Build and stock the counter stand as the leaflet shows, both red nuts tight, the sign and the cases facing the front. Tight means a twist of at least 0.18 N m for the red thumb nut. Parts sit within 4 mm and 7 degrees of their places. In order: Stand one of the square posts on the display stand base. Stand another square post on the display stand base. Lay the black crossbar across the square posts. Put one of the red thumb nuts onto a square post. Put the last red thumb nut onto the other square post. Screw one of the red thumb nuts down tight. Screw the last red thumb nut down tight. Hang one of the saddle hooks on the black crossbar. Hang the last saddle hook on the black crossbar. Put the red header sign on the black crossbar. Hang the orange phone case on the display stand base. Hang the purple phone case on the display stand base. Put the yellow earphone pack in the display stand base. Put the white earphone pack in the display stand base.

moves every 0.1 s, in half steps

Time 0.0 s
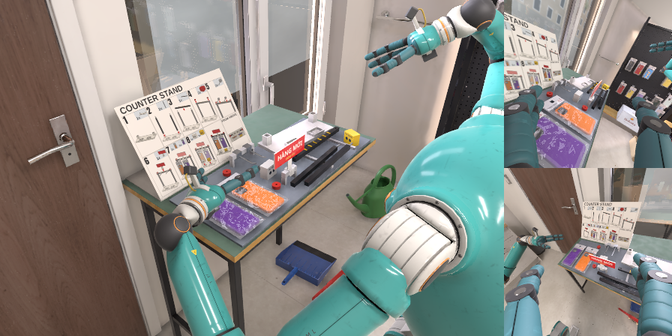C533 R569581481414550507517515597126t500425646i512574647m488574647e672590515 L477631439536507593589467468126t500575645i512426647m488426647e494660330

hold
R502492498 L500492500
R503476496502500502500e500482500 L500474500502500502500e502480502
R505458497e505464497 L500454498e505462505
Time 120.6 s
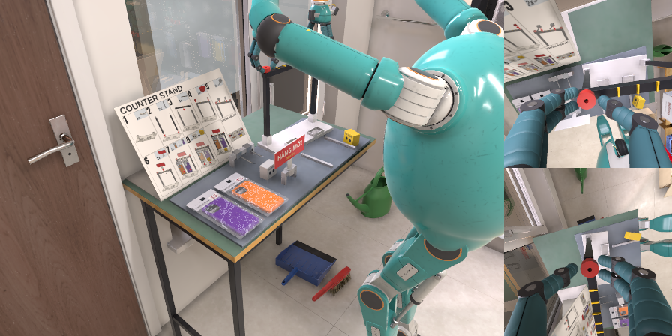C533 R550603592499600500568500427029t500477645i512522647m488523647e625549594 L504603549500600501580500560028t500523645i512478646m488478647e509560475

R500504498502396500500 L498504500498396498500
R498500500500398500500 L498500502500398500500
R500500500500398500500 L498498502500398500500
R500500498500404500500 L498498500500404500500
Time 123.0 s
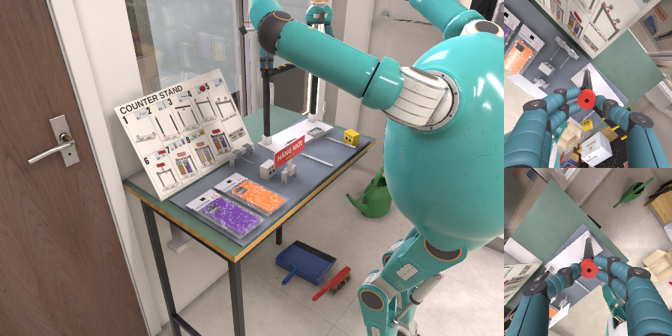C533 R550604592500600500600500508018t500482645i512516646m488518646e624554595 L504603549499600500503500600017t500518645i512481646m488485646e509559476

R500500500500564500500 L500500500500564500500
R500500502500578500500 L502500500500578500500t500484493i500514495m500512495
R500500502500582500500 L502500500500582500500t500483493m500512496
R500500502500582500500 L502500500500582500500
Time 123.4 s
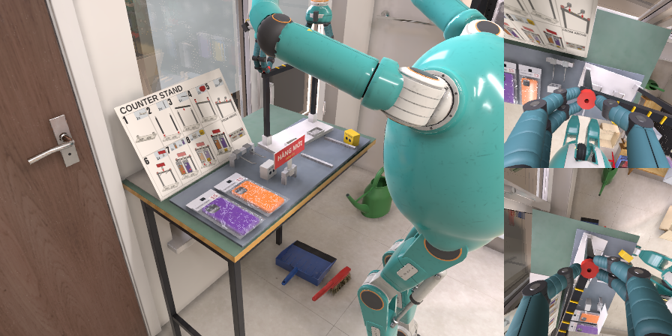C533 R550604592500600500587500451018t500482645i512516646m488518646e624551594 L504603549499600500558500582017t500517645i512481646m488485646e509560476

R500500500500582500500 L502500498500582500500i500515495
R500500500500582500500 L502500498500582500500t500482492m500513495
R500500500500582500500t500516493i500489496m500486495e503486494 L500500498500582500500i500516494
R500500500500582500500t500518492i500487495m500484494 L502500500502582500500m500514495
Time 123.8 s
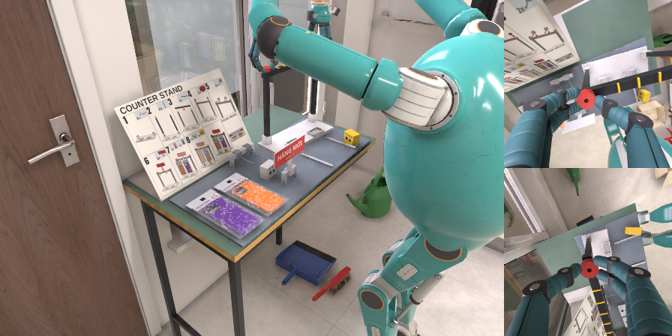C533 R550604592500600500544500410017t500483645i512516646m488518646e625549594 L504603549500600500594500534017t500517645i512481646m488485646e508562476

R500500500500580500500t500520491i500485495m500482493 L502500500502580500500t500481491i500518493m500515494
R500498500500568500500t500521490i500485494m500481492 L502500498500568500500t500480491m500516494
R500500502500554500500 L502500500500556500500i500519493
R500500502500548502500 L502498500500548500500m500515494
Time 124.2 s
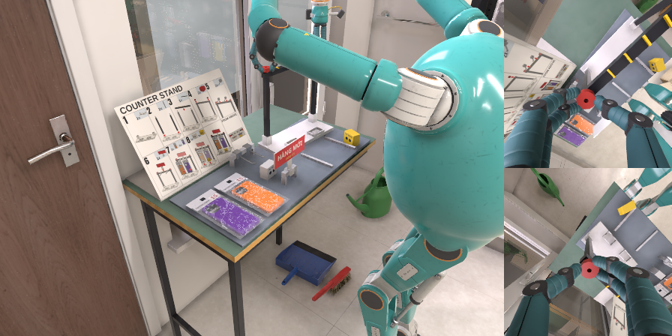C533 R550604592500600500498500400016t500483644i512514645m488518646e625547593 L504603549500600501599500487016t500516644i512481646m488485646e508563475

R500498500500546502500 L502498500500546500500
R500498500500548500500 L502500500500548500500
R498498500500546500500e499486492 L502500500500546500500
R498498500500534500500 L504500501500536500500
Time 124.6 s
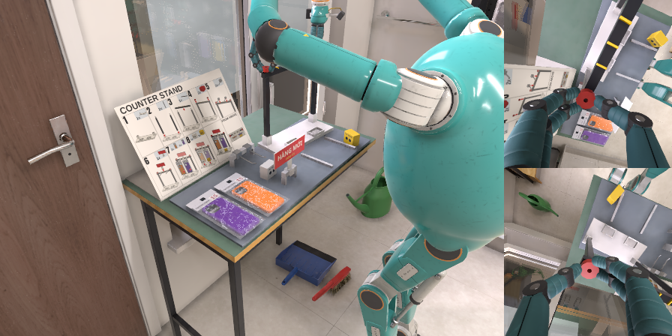C533 R551604592500600500468500405016t500483644i512513645m488518646e626546592 L504603549500600501591501459016t500516644i512481646m488486646e508563475

R498498500500522500500i500488495 L504500501500524500500
R498498502500518500500 L504500501500518500500
R498498502500518500500 L504500501500516500500
R498498502500516500500 L504500501500518500500i500520491m500514494
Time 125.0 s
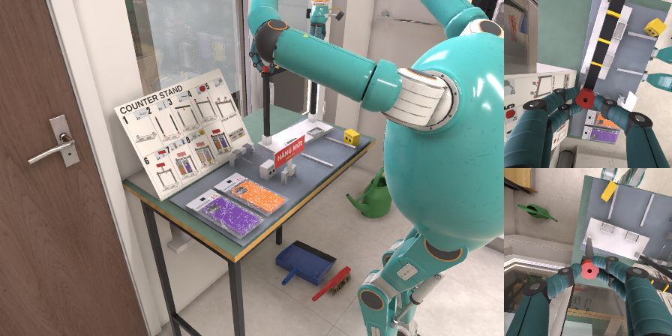C533 R551604592501600500454500411016t500483644i512513645m488518646e625545592 L504603548499600501584501445016t500516644i512480646m488486646e508564475

R498498502500516502500 L504500501500516500500
L504498501500510498500
hold
hold
R500500500500500500500 L500500500500500500500
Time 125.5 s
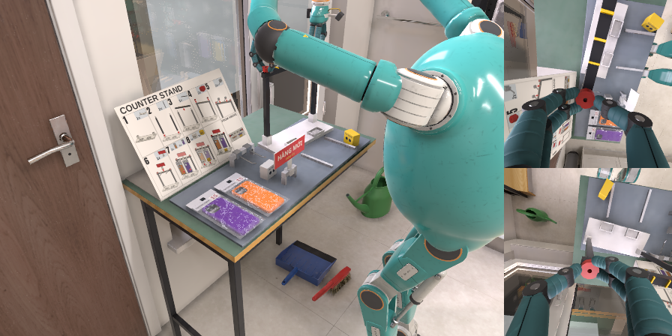C533 R551604592500600499450499414016t500483644i512513645m488519646e626545592 L504603548500600501581501441016t500516644i512480646m488486646e507564475

hold
hold
hold
R500500500500500500500 L500500500500500500500
hold
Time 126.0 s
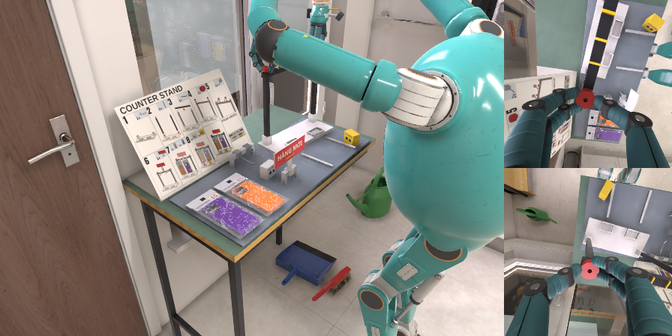C533 R551604592500600499451499413016t500483644i512513645m488519646e626545592 L504603548500600501581501442016t500516644i512480646m488486646e507564475

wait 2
Rt500520491i500490496 Lt500482492i500520492m500512495
Rt500510496i500495498m500490497 Lt500491497i500510497m500506498
Rt500499500i500501500m500500501 Lt500501500i500500501m500499500
Rt500498500i500502500m500501500 Lt500502500i500498500m500498500
Rt500497500i500503500m500503500 Lt500503500i500498500m500497500
Rt500497500i500503500m500503499 Lt500503500i500497499m500496500
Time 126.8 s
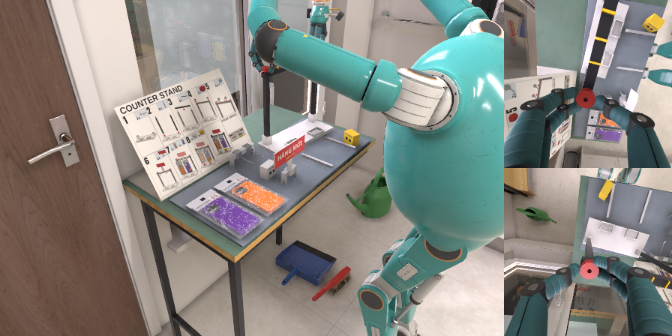C533 R551604592500600499450499413021t500480645i512516645m488521647e626545592 L504603548500600501581501442021t500519645i512478646m488483646e507564475

Ri500503500 Lm500497500
Rt500499500
Ri500502500m500499500 Li500501500m500499500
R502484500502502500500i500501500m500499500 L498484498500504500500i500503500
R504462503502502502500 L498460498m500499500e510468497
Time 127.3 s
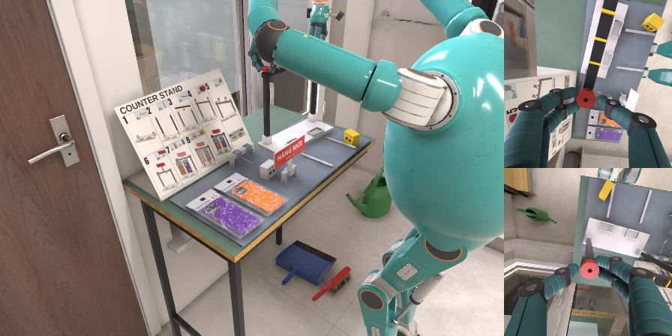C533 R551603592500600500450500414025t500478645i512518646m488522646e626544591 L504602548500600501580501441025t500521645i512477646m488481646e508563475

R525454506503496510500t500491500i500511500m500509500 L481462481506504499500t500503500i500499500m500496500e496468471
R557468510503488521500t500481501i500520501m500518501 L452486455513506496500t500504500m500495500e471494435
R577486513504482529500t500474501i500528501m500525500 L438526442515506494500
R581498514506482531500t500471501i500530501m500528500 L445560446513504496500i500499501
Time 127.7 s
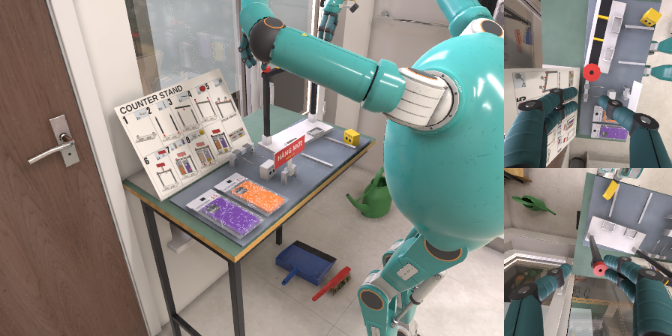C533 R559596594489599501455496411047t500467645i512530646m488533647e644542595 L497598542502600507578503438029t500524645i512477646m488477646e503561464

R585516514506482531500t500478500i500523500m500522500 L456586453508502497500t500501501m500499501
R585534514504480529500 L464592458507502497500
R583548516504480529500 L467594461505502497500
R583556514504480531500i500503500 L469596461507502497500
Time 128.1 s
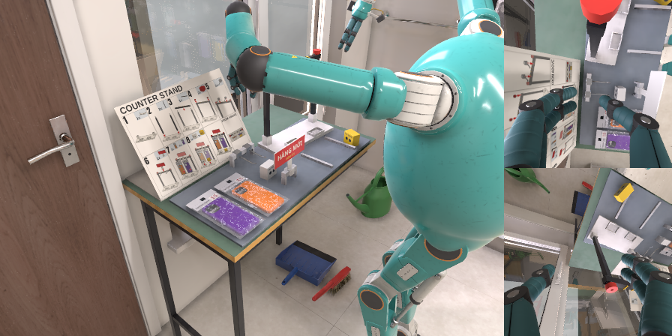C533 R576601597466594502470491405098t500442646i512557647m488557647e675551597 L488617532505599513577505437032t500525646i512476647m488476647e497572450

R585558514504482531500 L469598463507502497500
R585556514506482531500i500501500 L469598463507502497500
R581552514504482529500 L470594467507504497500
R573546513504482527500 L474588472507504497500
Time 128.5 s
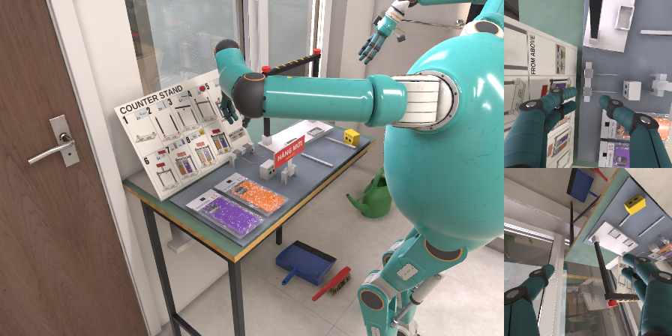C533 R596614600442582498488489401100t500441646i512559647m488558647e703561586 L480640523508598518576506435032t500525646i512476647m488476647e495583440

R559536511503486521500e569530445 L477572476
R541524508502490514500e544526464 L486550484e500516486
R521514505519472509500 L491528491502500500500e501504492
R510506501547444507500
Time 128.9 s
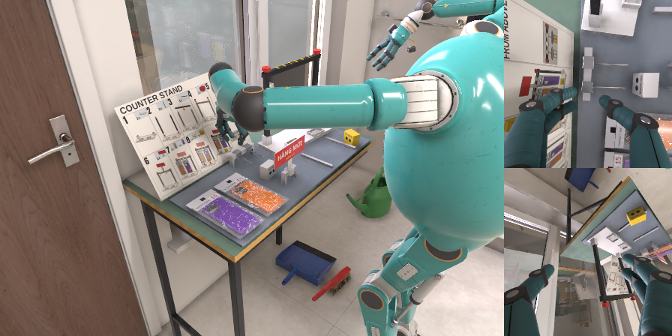C533 R605619601433574495503496400100t500441646i512558647m488558647e714567577 L477652520509597521575507434032t500525646i512476647m488476647e495588437

R502502500568426506500
R500500500574420505500
R500500500574418505500e500512502 L500500500
R500500500574418505500
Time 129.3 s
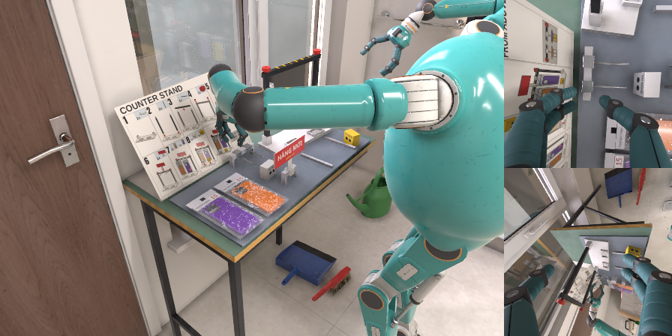C533 R606619601433574495554545429100t500441646i512558647m488558647e714568577 L477652519509597521575507434032t500525646i512476647m488476647e495588437

R500500500572420504500
R500500500572420504500
R500500500574418505500e500510502
R500500500574418505500
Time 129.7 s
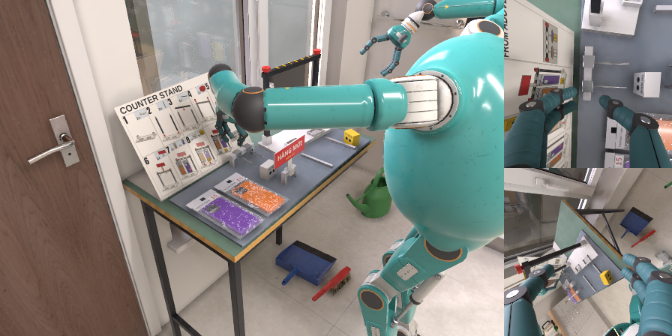C533 R606620601433574495574567503100t500441646i512558647m488558647e714570577 L477652519509597521575507434032t500525646i512476647m488476647e495588437

R500500500572420506500
R500500500572420506500e502512500
R500500500572420504500
R500500500574420505500
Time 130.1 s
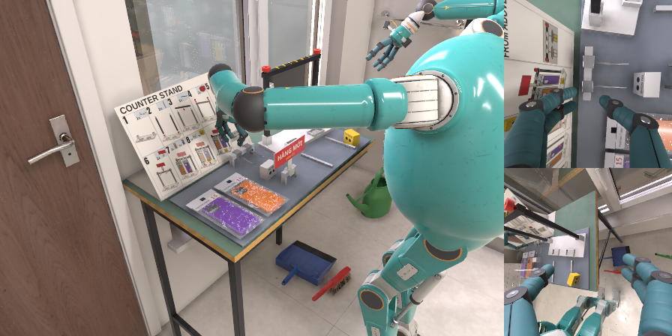C533 R606619601433574495547547575100t500441646i512558647m488558647e715572577 L477652520509597521575507434032t500525646i512476647m488476647e495588437

R500502500574418505500e502512500
R500500500572418504500
R500500500554440504500
R500500500524474501500
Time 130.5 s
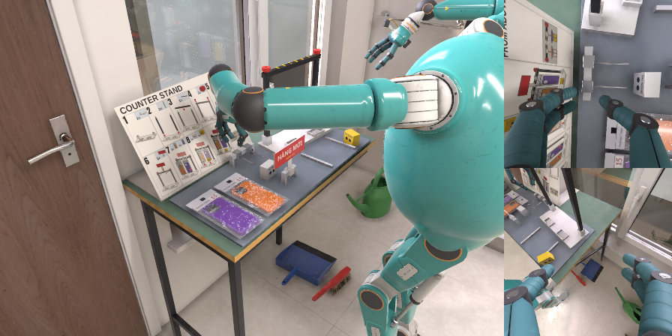C533 R606620601433574495499506600100t500441646i512558647m488558647e715573577 L477652519509597521575507434032t500525646i512476647m488476647e495588437

hold
hold
L500504502
L503522507
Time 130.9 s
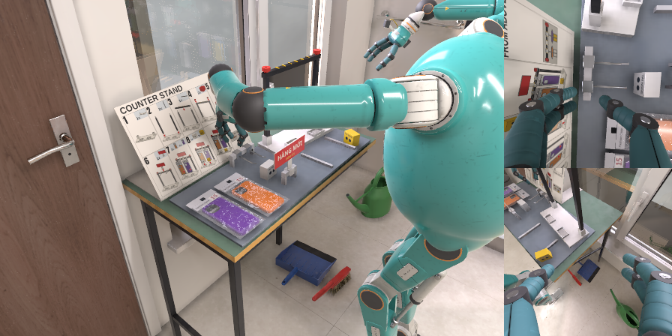C533 R606619601433574496493500600100t500441646i512558647m488558647e715573577 L477653520509597521575507434032t500525646i512476647m488476647e495588437

L506542513498500500500
L506550513
L503546510
L503536507
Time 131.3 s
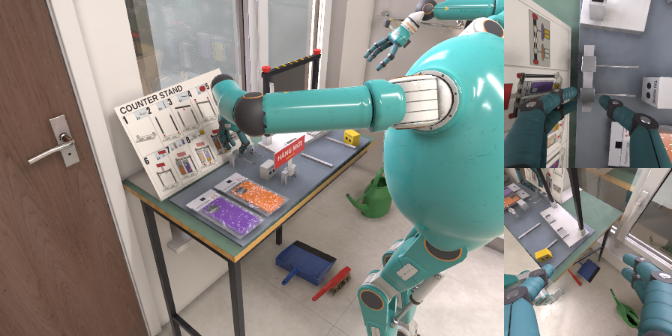C533 R606620601433574496494500600100t500441646i512558647m488558647e715573577 L478662522509598520575506434032t500525646i512476647m488476647e495593440

L503526505
L502516502
Lt500501500
Lt500491500i500509500m500509500
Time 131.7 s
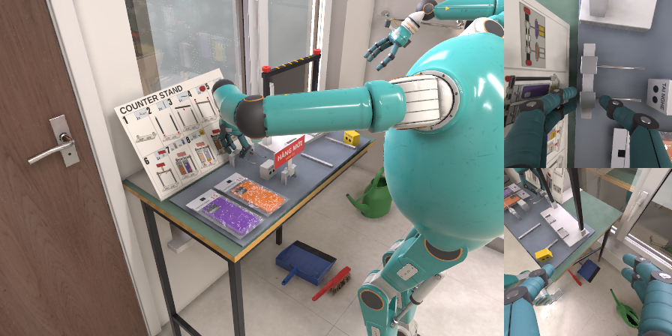C533 R606619601433574496494500600100t500441646i512558647m488558647e715573577 L478665523509598520575507434032t500525646i512476647m488476647e496594441

Lt500488500i500513500m500513500
Lt500488500
Lt500498499i500502499m500502499
Lt500496497i500504497m500504497
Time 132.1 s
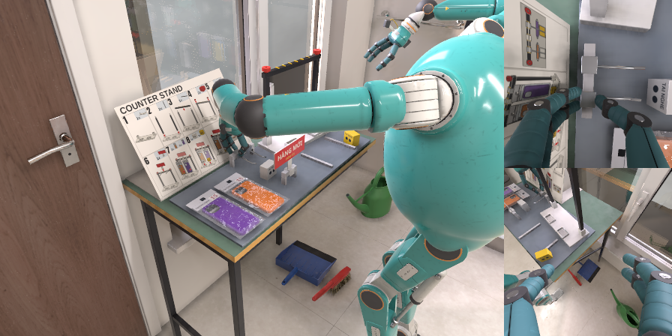C533 R606620601433574496494500600100t500441646i512558647m488558647e715573577 L478665523509598520575506434019t500518646i512483648m488483648e496594441

Lt500491494i500508495m500508495
hold
Lt500489497i500510497m500510497
Lt500489497
hold
